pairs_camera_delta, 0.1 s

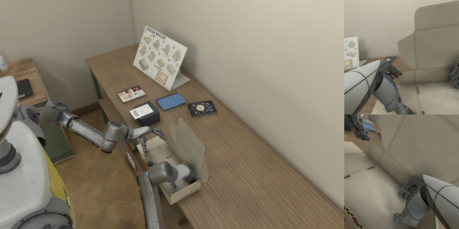R 34 311 1162, 1 71 70, 76 -46 46, 47, tips 13 19 134, 25 82 135, 7 82 135, -11 82 131. L -83 157 1247, 49 74 46, -66 66 -37, 104, tips 9 11 133, 25 -110 136, 7 -110 135, -11 -111 131. Base. Camera 1056, -1 -71 -70

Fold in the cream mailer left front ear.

R: position x=+0 y=+9 z=+8 rotation rx=+0.0 ry=+0.1 rz=-0.2 thumb thumb_x=+0 thumb_y=+0 thumb_z=+0 index index_x=+0 index_y=+0 index_z=+0 middle middle_x=+1 middle_y=+1 middle_z=+1 ring ring_x=+0 ring_y=+0 ring_z=+0 | L: position x=+36 y=-11 z=+15 rotation rx=-0.6 ry=-1.7 rz=-0.4 grip=-2 thumb thumb_x=+1 thumb_y=-4 thumb_z=+1 middle middle_x=+0 middle_y=+0 middle_z=+0 ring ring_x=+0 ring_y=+0 ring_z=+0 | base forward=+0 left=+0 turn_left=+0.0
